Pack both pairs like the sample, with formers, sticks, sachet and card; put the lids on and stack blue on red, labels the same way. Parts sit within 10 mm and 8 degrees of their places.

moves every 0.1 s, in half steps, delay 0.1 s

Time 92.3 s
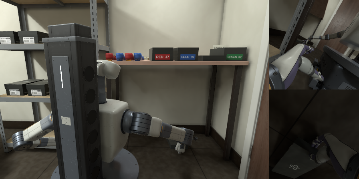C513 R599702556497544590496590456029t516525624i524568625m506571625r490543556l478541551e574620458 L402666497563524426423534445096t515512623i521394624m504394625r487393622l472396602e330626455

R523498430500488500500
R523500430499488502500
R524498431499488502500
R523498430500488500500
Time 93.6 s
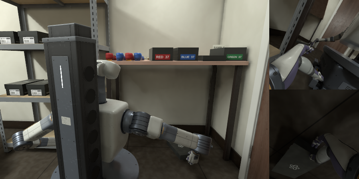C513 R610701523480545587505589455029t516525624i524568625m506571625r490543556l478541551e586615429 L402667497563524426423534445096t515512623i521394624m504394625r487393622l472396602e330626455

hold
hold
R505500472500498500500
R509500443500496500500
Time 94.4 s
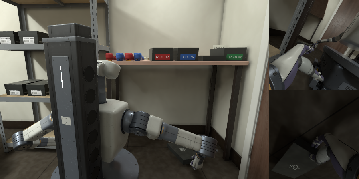C513 R612701507476544586507589456029t516525624i524568625m506571625r490543556l478541551e587611419 L402666497563524426423534445096t515512623i521394624m504394625r487393622l472396602e330626455

R512500418500492500500
R513500419500494500500
R513498419500494500500
R511500419500492500500
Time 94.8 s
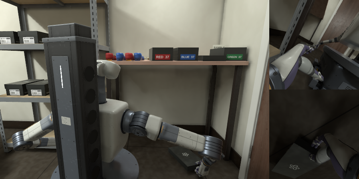C513 R614701491472545585509589456029t516525624i524568625m506571625r490543556l478541551e588607408 L402666497563524426423534445096t515512623i521394624m504394625r487393622l472396602e330626455

R511500419500492500500
R512500418500492500500
R512500418500492500500
R512500418500492500500
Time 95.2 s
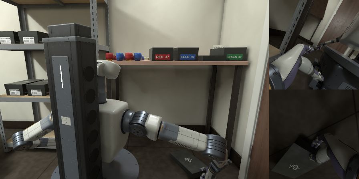C513 R616701474468545583512589457029t516525624i524568625m506571625r490543556l478541551e588601400 L402666497563524426423534445096t515512623i521394624m504394625r487393622l472396602e330626455

R511500419500494500500
R513498419500494500500
R512500420500494500500
R509496428502494501500
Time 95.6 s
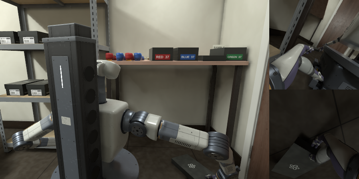C513 R618701458464545582514589457029t516525624i524568625m506571625r490543556l478541551e587596395 L402666497563524426423534445096t515512623i521394624m504394625r487393622l472396602e330626455

R501478454503498502500
R494456481508504503500
R494428491508510503500
R499408487508516503500
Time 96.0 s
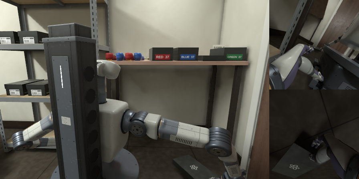C513 R618695450464542583513591460029t516525624i524568625m506571625r490543556l478541551e587590393 L402666497563524426423534445096t515512623i521394624m504394625r487393622l472396602e330626455

R504394483506520502500e488398479
R504394481506522502500e481398479
R504394481506522502500t503539483e475406477
R503396482506520502500e469408481
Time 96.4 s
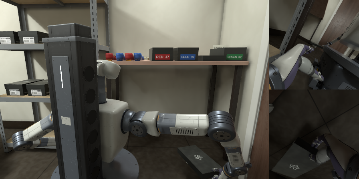C513 R620675447476538589506592462029t516525624i524568625m506571625r490543556l478541551e585570389 L402666497563524426423534445096t515512623i521394624m504394625r487393622l472396602e330626455

R503396482506520502500
R503396482506520502500
R503396482507520500500
R503400482507520500500
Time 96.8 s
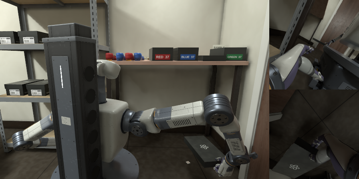C513 R621653443489535593500594465029t515525624i524568625m506571625r490543556l478541551e578552385 L402667497563524426423534445096t515512623i521394624m504394625r487393622l472396602e330626455

R503412485507518500500
R503434490504512501500
R502464494502506501500
hold
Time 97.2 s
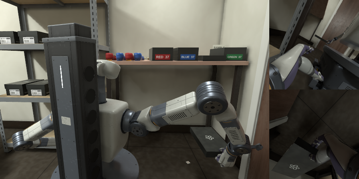C513 R622637440499532595497595468029t515525624i524568625m506571625r490543556l478541551e569539382 L402667497563524426423534445096t515512623i521394624m504394625r487393622l472396602e330626455

hold
R500500500503500500500
hold
R500500500
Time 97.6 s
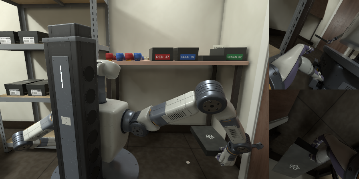C513 R621637440500532595496595468029t515525624i524568625m506571625r490543556l478541551e568538381 L402666497563524426423534445096t515512623i521394624m504394625r487393622l472396602e330626455

hold
L500498500
R500494500 L500494500
R500486500e501484506 L500488500e500486500
R500478500e501474506 L500480500e500478500
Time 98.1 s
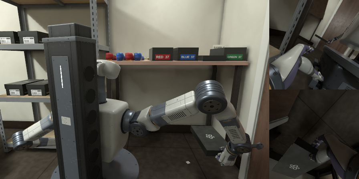C513 R622636440500531595496595469029t515525624i524568625m506571625r490543556l478541551e568538381 L403666497563524426423534445096t515512623i521394624m504394625r487393622l472396602e330626455

R500472500e502470501 L500474500e502470501
R500468500e501468498 L500468500e500466500
R500460500e501460498 L500460500e500460500
R500454500e498454499 L500454500e498454499
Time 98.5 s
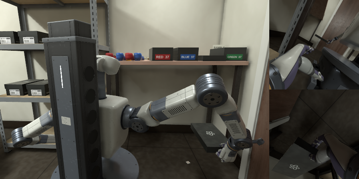C513 R621630440500531595496595469029t515525624i524568625m506571625r490543556l478541551e568532382 L402660497563524426423534445096t515512623i521394624m504394625r487393622l472396602e330620455

R500448500e496452499 L500448500e498452499
R500446500e494450498 L500446500e497450498
R500448500e496452499 L500448500e498452499
R500454500e498456499 L498454499e500454500
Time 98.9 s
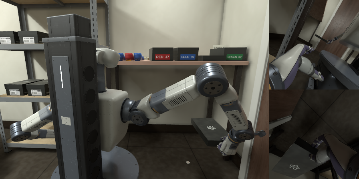C513 R622619440500532595496595468029t515525624i524568625m506571625r490543556l478541551e567522382 L403649497563524426423534445096t515512623i521394624m504394625r487393622l472396602e330611455

R500458500e501458498 L500456500e500456500
R500458500e501458498 L500458500e500456500
R500456500e500456500 L500456500e500458500
R500456500e498458499 L500458500e501458498
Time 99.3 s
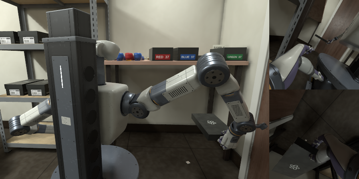C513 R621611440500532595496595469029t515525624i524568625m506571625r490543556l478541551e567513382 L402640497563524426423534445096t515512623i521394624m504394625r487393622l472396602e330602455

R500456500e500458497 L500456500e501458498
R500458500e501458498 L500458500e500456500
R500454500e500456500 L500454500e500454500
R500456500e501458498 L500458500e500456500
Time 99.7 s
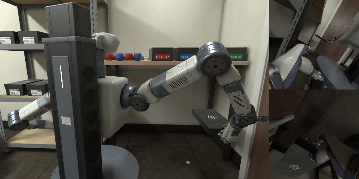C513 R621602440500532595496595469029t515525624i524568625m506571625r490543556l478541551e567504382 L402631497563524426423534445096t515512623i521394624m504394625r487393622l472396602e330593454

R502452501e498454499 L500454500e500454500
R500456500e500456497 L500456500e500456500
R500456500e500456497 L500456500e500456500
R500458500e501458498 L500458500e500456500
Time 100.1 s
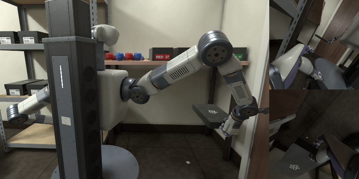C513 R622592440500532595496595468029t515525624i524568625m506571625r490543556l478541551e567495382 L402622497563524426423534445096t515512623i521394624m504394625r487393622l472396602e330584454

R500458500e501458498 L500458500e500456500
R500454500e498456499 L500454500e500456500
R500454500e498454499 L500454500e498456499
R500454500e498456499 L500456500e500456500
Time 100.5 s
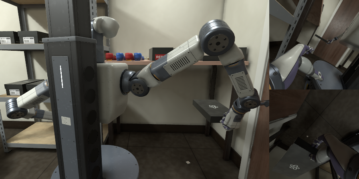C513 R622583440500531595496595469029t515525624i524568625m506571625r490543556l478541551e567486382 L402613497563524426423534445096t515512623i521394624m504394625r487393622l472396602e330575455

R500458500e501458498 L500458500e500456500
R500458500e501458498 L500458500e500456500
R500456500e498456499 L500456500e500456500
R500456500e498456499 L500456500e500456500
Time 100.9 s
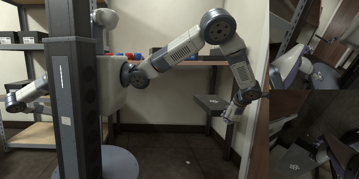C513 R622575440500532595496595469029t515525624i524568625m506571625r490543556l478541551e567478382 L402605497563524426423534445096t515512623i521394624m504394625r487393622l472396602e330566455

R500456500e500456497 L500456500e500456500
R500456500e501458498 L500458500e501456498
R500454500e500454497 L500454500e501454498
R500452500e498452499 L500452500e500452500
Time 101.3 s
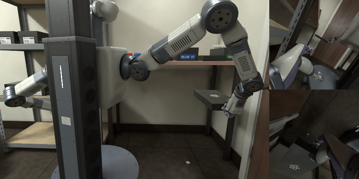C513 R622566440500532595496595469029t515525624i524568625m506571625r490543556l478541551e567469382 L402596497563524426423534445096t515512623i521394624m504394625r487393622l472396602e330557455

R500452500e498454499 L500452500e500452500
R500456500e500456500 L500456500e500456500
R500454500e498456499 L500456500e500456500
R500454500e498456499 L500456500e500456500
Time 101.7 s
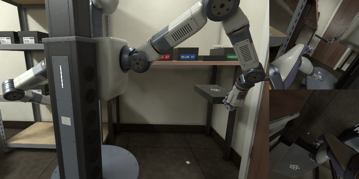C513 R622557440500532595496595468029t515525624i524568625m506571625r490543556l478541551e567459382 L402586497563524426423534445096t515512623i521394624m504394625r487393622l472396602e330548454

R500456500e500456497 L500456500e500456500
R500456500e501456498 L500456500e500456500
R500456500e501456498 L500456500e500454500
R500456500e500456497 L500456500e500456500
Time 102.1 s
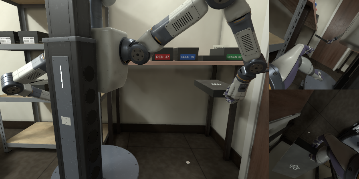C513 R622548440500532595496595469029t515525624i524568625m506571625r490543556l478541551e567450382 L402577497563524426423534445096t515512623i521394624m504394625r487393622l472396602e330539455

R500458500e501458498 L500458500e500456500
R500462500e503460500 L500462500e502460501
R500470500e504466498 L500470500e503464502
R500476500e502474497 L500476500e502472501
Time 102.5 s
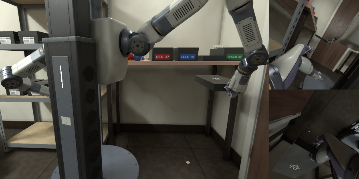C513 R622540440500532595496595469029t515525624i524568625m506571625r490543556l478541551e568442382 L402569497563524426423534445096t515512623i521394624m504394625r487393622l472396602e330530455

R500484500e501484498 L500484500e500482500
R500490500e498492499
hold
hold
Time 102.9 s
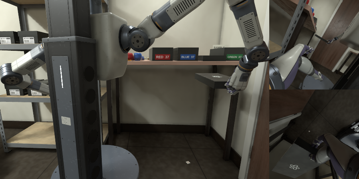C513 R622537440500532595496595468029t515525624i524568625m506571625r490543556l478541551e568438382 L403567497563524426423534445096t515512623i521394624m504394625r487393622l472396602e330526455

hold
R503466500
R506434499
R507406497
R507398497500498500500
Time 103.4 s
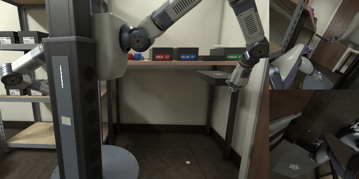C513 R622531440500531595496595469029t515525624i524568625m506571625r490543556l478541551e566434382 L403567497563524426423534445096t515512623i521394624m504394625r487393622l472396602e330526455

R508394499e460448515
R510392500
R508392499
R510392497503498500500
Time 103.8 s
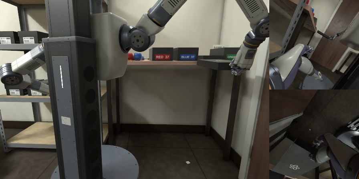C513 R624510440499532595496595468029t515525624i524568625m506571625r490543556l478541551e558424385 L403567497563524426423534445096t515512623i521394624m504394625r487393622l472396602e330526455

R510394497
R509394501e474490484
R510398510500498500500e483506468
R511408523e498520464
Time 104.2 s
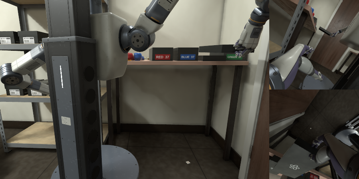C513 R626489440499532595497595468029t515525624i524568625m506571625r490543556l478541551e551419385 L403567497563524426423534445096t515512623i521394624m504394625r487393622l472396602e330526455

R516442553502498501500e522530479
R517474586502498501500e542538493
R519494604e554534514
R518498606501498498500
